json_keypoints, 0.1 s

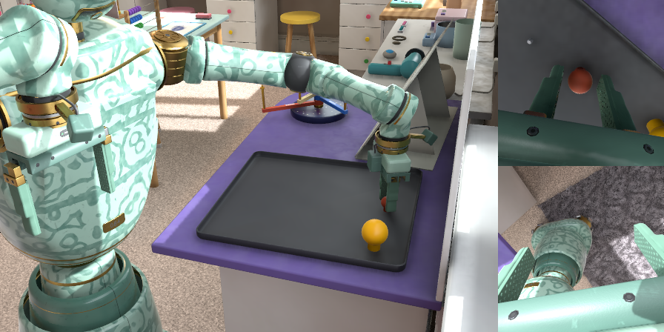R 451 -238 295, 0 0 -100, 0 -100 0, 110. L 622 388 31, 0 -1 -100, 65 -76 1, 38. Base. Camera 1030 -595 671, -55 69 -47, 80 60 -5
{"right": {"points": [450.8, -237.6, 415.0, 450.6, -172.7, 294.9, 450.7, -302.7, 295.0]}, "left": {"points": [622.2, 389.5, 150.7, 641.1, 365.9, 31.0, 603.4, 410.4, 30.4]}, "base": [0.0, 0.0, 0.000]}

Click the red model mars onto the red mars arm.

{"right": {"points": [450.3, -237.7, 415.0, 450.3, -172.7, 295.0, 450.4, -302.7, 295.0]}, "left": {"points": [622.2, 389.7, 148.3, 641.1, 366.2, 28.5, 603.7, 410.4, 28.0]}, "base": [0.0, -0.1, 0.000]}
